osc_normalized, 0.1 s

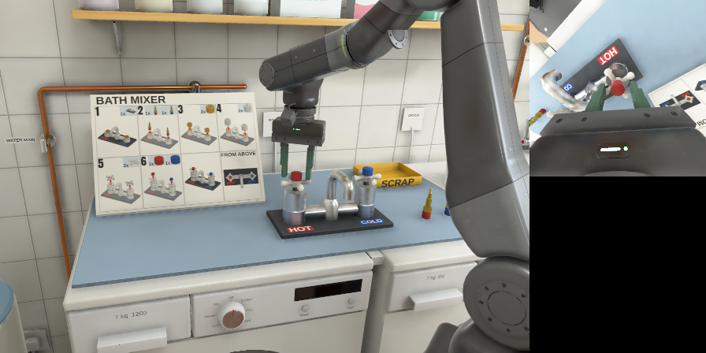R 533 -181 141, 0 0 -100, 93 35 0, 44. Base. Camera 71 589 471, 54 -76 -36, -81 -59 3

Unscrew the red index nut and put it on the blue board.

[-0.003, -0.004, -0.001, -0.007, -0.008, 0.000, 0.93, 0.000, 0.000, 0.000]
